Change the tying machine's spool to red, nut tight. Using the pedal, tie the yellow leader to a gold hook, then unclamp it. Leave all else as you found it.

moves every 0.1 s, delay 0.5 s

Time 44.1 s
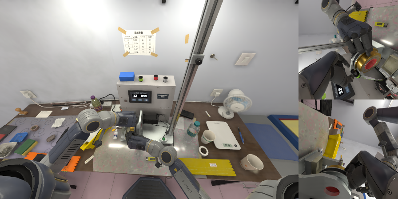C545 R476635315462536585408486465000t521544580i517548625m506543575r490540566l478539560e564632223 L475619330503568573402487516015t514474624i515432626m506456574r490460566l479461560e399615256 E503546

R502505512 L500506507504500500500
R502505513 L500507509
L499506509
L500504506
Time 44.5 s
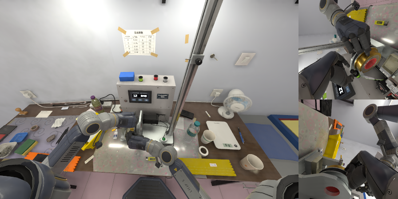C545 R475635315462536585408486465000t521544580i517548625m506543575r490540566l478539560e564632223 L475620330503564577402487515015t515474624i515432626m506456574r490460566l479461560e400616253 E503546

L500502504
R501505513
hold
hold
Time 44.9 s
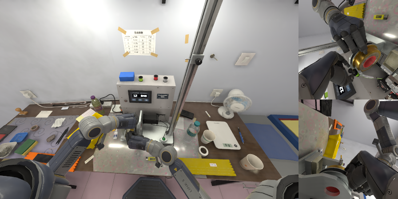C545 R475636315462536585408486464000t521544580i517548625m506543575r490540566l478539560e564632224 L475622332503559580402486514015t515474624i515432626m506456574r490460566l479461560e402618247 E503546

hold
L499502504
L499502506
L499502507
L500502505
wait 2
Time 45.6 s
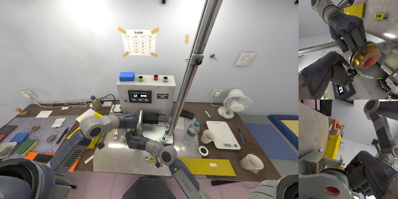C545 R475636315462536585408486465000t521544580i517548624m506543575r490540566l478539560e564632224 L475622332503559580402486514015t515474624i515432626m506456574r490460566l479461560e402618248 E503546

L500500499
L501499497
L500500499
hold
L500501503500501500500
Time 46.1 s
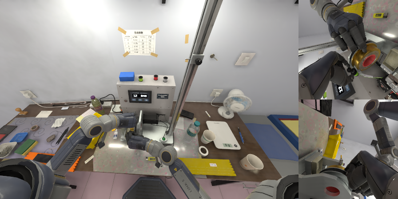C545 R475636315462536585408486465000t521544580i517548624m506543575r490540566l478539560e564632224 L475623334503559580402486514015t515474624i515432626m506456574r490460566l479461560e401618248 E503546

Ri500501500
hold
Ri500500499 L500502503t500497501i500506500
Ri500502500 Lt501496500i501508499
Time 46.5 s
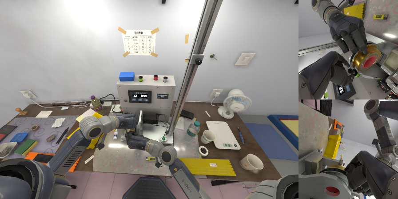C545 R475636315462536585408486465000t521544580i517548624m506543575r490540566l478539560e564632224 L475622332503559580402486514015t515474624i515432626m506456574r490460566l479461560e401618247 E503546

Ri500504501 Lt501495500i501508499
Ri500502501 Lt500495500i501507500
Ri501496499 Lt500496500i500503500
Ri501494498 Lt500499500
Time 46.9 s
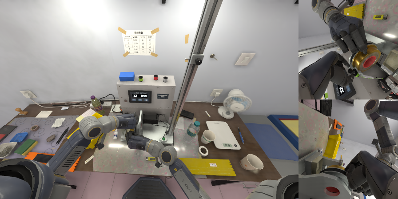C545 R475636315462536585408486464000t521544580i517548624m506543575r490540566l478539560e564632224 L475622332504559581402486515015t515474624i515432626m506456574r490460566l479461560e401618247 E503546

Ri501493498 Lt501495499i501505498m500500499r500500499l500499499
Ri501492497 Lt501491497i502510496m500500497r500500497l500500498
Ri501494498 Lt501489497i502512496l501500497
Ri501492497 Lt501490497m500500497r500500497l501500497
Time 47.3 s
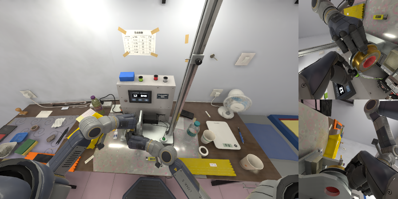C545 R475636315462536585408486465000t521544580i517549624m506543575r490540566l478539560e564632224 L475622332504559581402486515007t515470624i516440626m506456574r490460566l479461560e401618247 E503546

Ri502492496 Lm500500497r500500497
Lm500500497r500500497l501500497
Ri501493496 Lm500500497r500500497
Ri500491496
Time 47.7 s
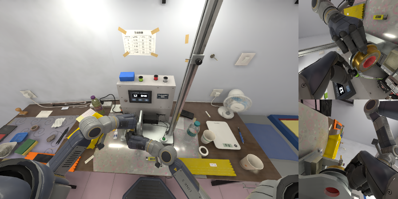C545 R475636315462536585408485464000t521544580i518547624m506543575r490540566l478539560e564632224 L475622332504559581402486515005t515468624i516441626m506456573r490460565l479461559e401618247 E503546

Ri501490496 Lm500500497r500499497l500500498
Ri502489496
R504505514i502488495 Lm500500497l500499498
Ri502491496
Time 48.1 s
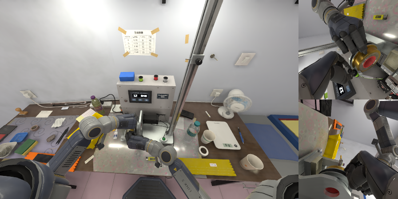C545 R475635315461536585408485464000t521544580i519546624m506543575r490540566l478539560e564632224 L475622332504559580402486515004t515468624i516441625m506456569r490460561l479461555e401618247 E503546

R504506514i502490495 Lm500500497r499499499l500499499
Ri500491495
Rt500501500i500492496
R505505514i500495497 Lr500498499l500499499
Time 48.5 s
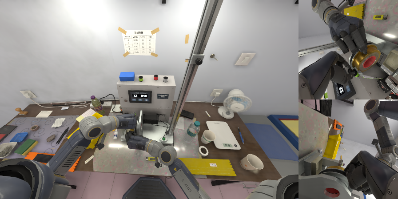C545 R475636315461536585408485464000t521544580i518545624m506543575r490540566l478539560e564632224 L475622332504559581402486515004t515468624i516441626m507456566r490459558l479461553e401618247 E503546

Ri500494497
Ri500496498 Lt500493498i501509497r500499500l500499500
Lt500498499i500503499r500501500l500500501
Lt500501500i500499500l500501501
